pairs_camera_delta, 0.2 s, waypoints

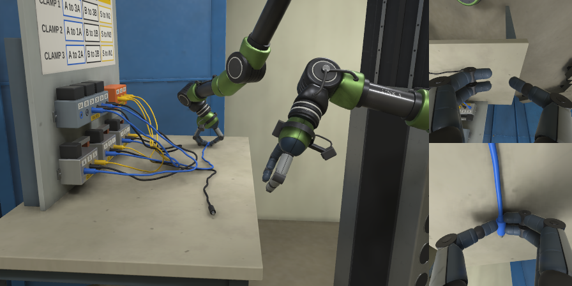R -25 13 1595, 3 90 43, -98 -6 20, 8, tips 0 -12 127, 12 12 128, -12 13 130. L 109 89 762, -39 87 30, -18 24 -95, 26, tips 0 22 130, 12 -21 130, -12 -21 130. Base. Camera 405, 1 -97 -25

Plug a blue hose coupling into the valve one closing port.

R: position x=+1 y=-1 z=-1 rotation rx=+0.0 ry=+0.1 rz=-0.1 grip=-8 thumb thumb_x=+0 thumb_y=+9 thumb_z=-5 index index_x=+0 index_y=-6 index_z=-3 middle middle_x=+0 middle_y=-8 middle_z=-4 | L: position x=+0 y=+0 z=+0 rotation rx=+0.0 ry=+0.0 rz=+0.0 thumb thumb_x=+0 thumb_y=+0 thumb_z=+0 index index_x=+0 index_y=+0 index_z=+0 middle middle_x=+0 middle_y=+0 middle_z=+0 | base forward=+0 left=+0 turn_left=+0.0
